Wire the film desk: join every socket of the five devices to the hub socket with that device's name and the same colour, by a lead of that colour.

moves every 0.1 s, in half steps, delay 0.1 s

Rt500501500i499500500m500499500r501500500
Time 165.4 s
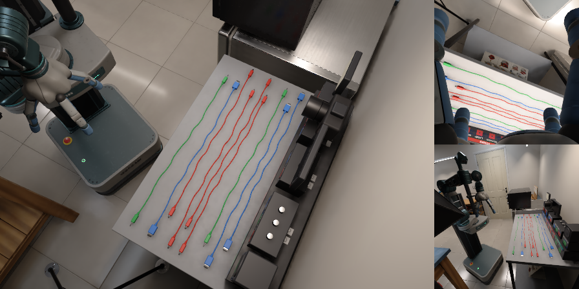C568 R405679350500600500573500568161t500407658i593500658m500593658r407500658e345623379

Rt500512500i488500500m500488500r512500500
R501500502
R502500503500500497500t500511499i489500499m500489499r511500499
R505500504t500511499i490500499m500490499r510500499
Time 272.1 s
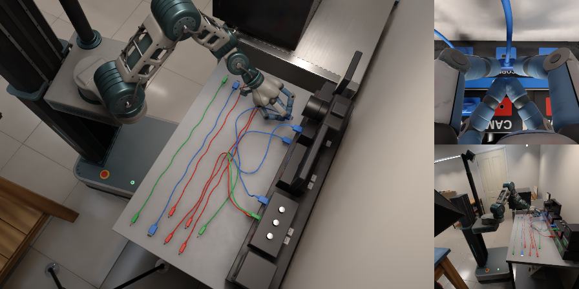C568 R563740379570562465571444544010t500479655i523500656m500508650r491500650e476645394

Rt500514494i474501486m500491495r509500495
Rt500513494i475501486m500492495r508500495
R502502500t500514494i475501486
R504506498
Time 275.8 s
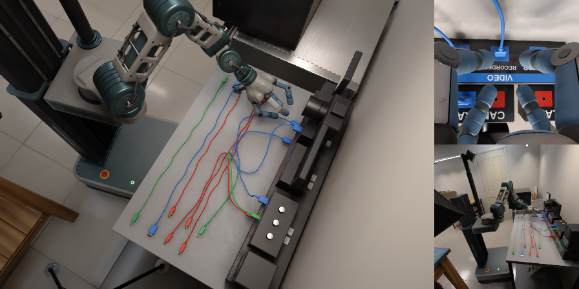C568 R557737384574560471565444550047t500466657i534500658m500532657r468500657e471640393

R484490524501462510500
R490492521501462510500
R494492521501462510500
R496494521501462510500
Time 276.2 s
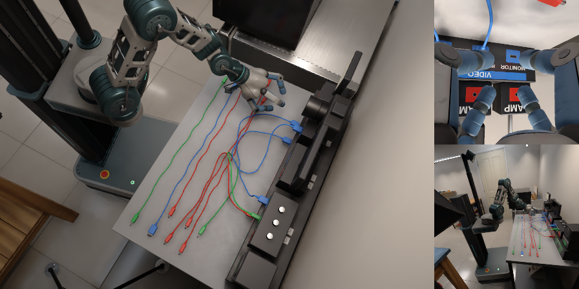C568 R552734390575565491554447566048t500467657i534500658m500534657r466500657e463634384

R498494518501462510500
R498494518501462508500
R496494521501462508500
R498494520499462508500
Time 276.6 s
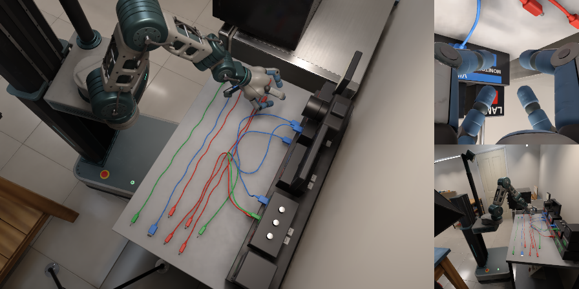C568 R551733395570570511537450578048t500467657i534500658m500534657r466500657e460633375

R498496520497462510500
R496496519497462510500
R496496521497462508500
R496496521497462508500
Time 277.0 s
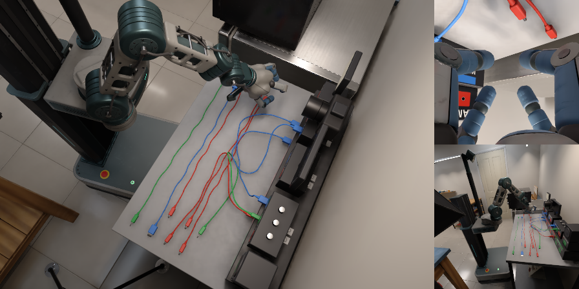C568 R550732400560575528518454587048t500467657i534500658m500534657r466500657e461633370

R496496521497464508500
R496498521497464506500
R496496523495462507500
R496496523495462507500
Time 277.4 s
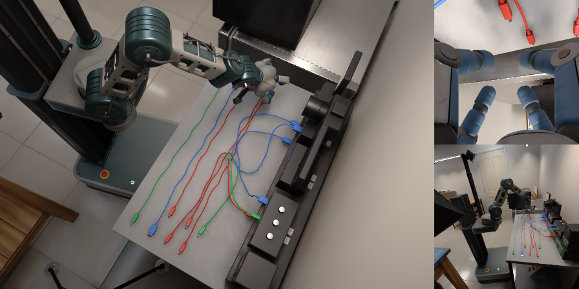C568 R549732404546579540496457590048t500467657i534500658m500534657r466500657e464636367

R496496523494464505500
R496498521494466505500
R496498519494470505500
R498498514494476505500
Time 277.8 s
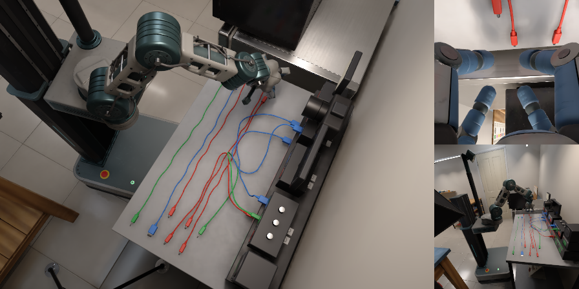C568 R548731409531583547474460588048t500467657i534500658m500534657r466500657e470638367

R499498510496482502500
R499498508498488500500
R498500504498494500500
hold
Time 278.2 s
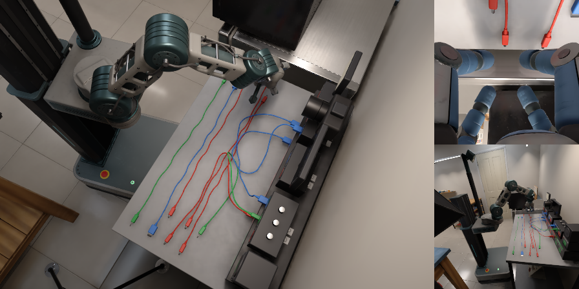C568 R547731412523585548462462585048t500467657i534500658m500534657r466500657e473640368

hold
hold
R502502502504500500500t500504500i495500500m500496500r504500500
R502508504508500497500
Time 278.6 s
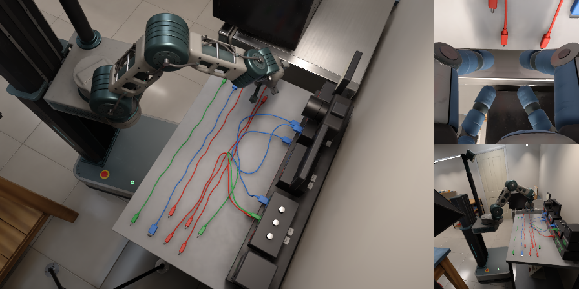C568 R547731412522585548461463584048t500467657i534500658m500534657r466500657e473640368

R505516508513502495500t500504500m500496500r504500500
R507524511519502490500t500503499i494500498m500495499r505500499
R510534517525502487500t500511496i481500492m500483493r518500493
R512542519529502487500t500503499i494500498m500495498r505500498
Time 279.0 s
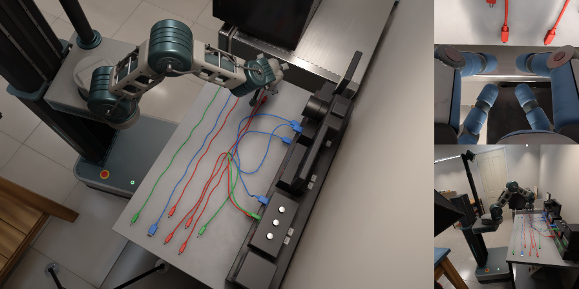C568 R548734414527578557460456580037t500472656i526500657m500528656r472500657e475643366

R512546519531502485500t500508497i488500495m500488495r512500495e529556475
R510548517529502485500t500494503i510500504m500508504r491500504e532562477
R505548512521502490500e528558483
R505548506512502495500
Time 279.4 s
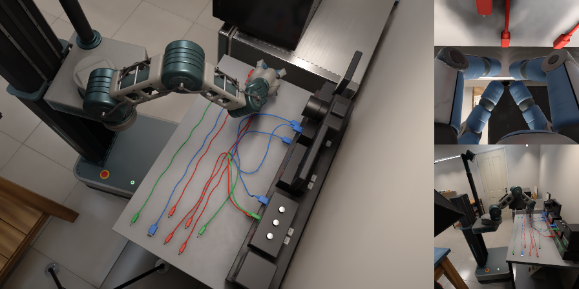C568 R551745419535561571456444570031t500474657i523500656m500524656r476500656e483656361

R502538502
R500524500
R500512502
hold
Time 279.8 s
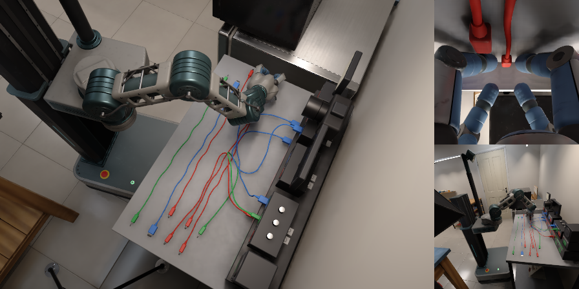C568 R551750419536559572455443569036t500472657i527500657m500528657r472500657e485661360

R498504502500500500500
hold
hold
R500506500t500511500i489500500m500489500r512500500
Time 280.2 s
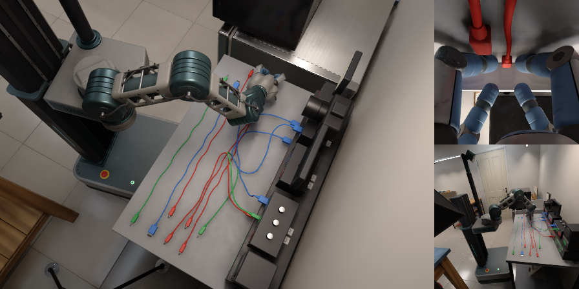C568 R551751419536559572455443569036t500473657i527500657m500528657r472500657e485661360

R500508500
R500508500t500512500i489500500m500488500r512500500
R500506502t500504497i494500496m500493496r507500496
R500508502t500515490i476500485m500478485r522500485
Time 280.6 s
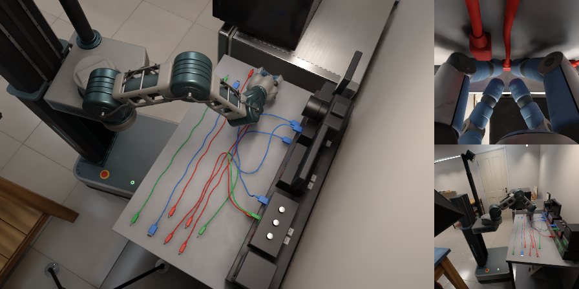C568 R551752419536559572455443569016t500482659i519500658m500516657r484500658e486662360

R500510502t500527480i461500468m500465470r535500470
Rt500531476i456500460m500464465r537500465
Rt500530478i457500462m500466469r534500468
Rt500529479r533500469
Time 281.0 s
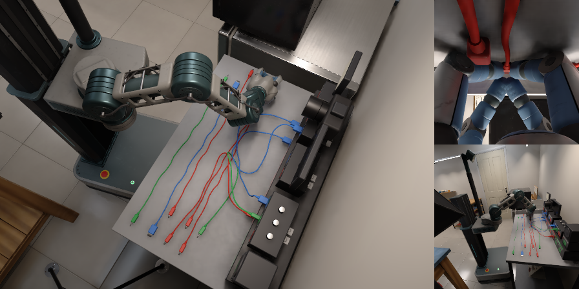C568 R551752419536559572455443569005t500484655i516500655m500508651r492500651e486662361

R500500498
R500488498
R500474500
R498448502t500525483i462500470m500472476r529500476
R500426500t500520488i468500477m500478483r523500483
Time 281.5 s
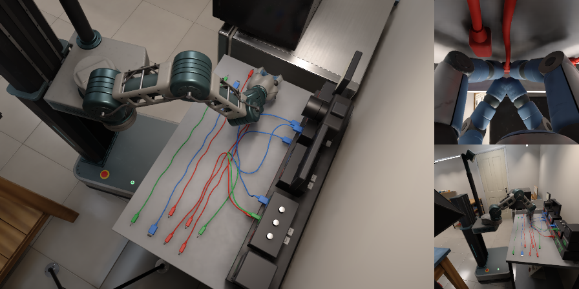C568 R551750419536559572455443569005t500484655i516500655m500508651r492500651e485660361

R499406494502508500500t500515491i475500484m500485489r516500489
R499398488502516500500t500512494i480500488m500489493r511500493
R496410480502526500500
R495432476500534500500t500516491i475500484m500484489r517500489
